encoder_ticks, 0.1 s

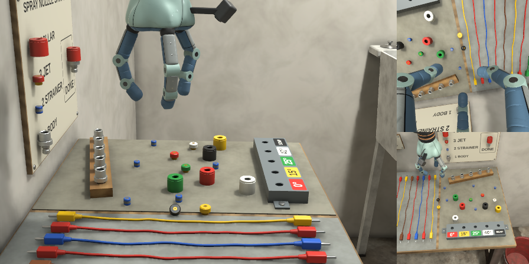R joints 12 15 109 3 49 -75, 425 -94 191, -1 1 -100, 49 87 0, 61, tips 0 -45 147, 30 18 147, -30 18 147. Torso joints 272. Camera 229 575 373, 19 -92 -33, -98 -21 2
2190,2221,3286,2077,2602,1199,61,0,-45,147,30,18,147,-30,18,147,272

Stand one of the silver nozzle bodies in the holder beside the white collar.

2206,2268,3264,2076,2575,1251,39,0,-33,147,19,12,147,-19,12,147,272
